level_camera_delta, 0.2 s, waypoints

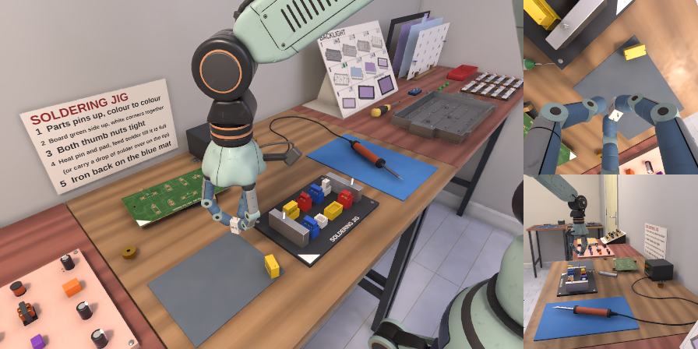R -46 348 392, -1 100 0, -43 -1 -90, 14, tips 0 -14 146, 13 7 146, -15 7 146. Base. Camera 1269, -1 56 83, 100 2 0

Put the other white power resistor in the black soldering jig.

R545500524501511499496t500500500i497500499m503499499
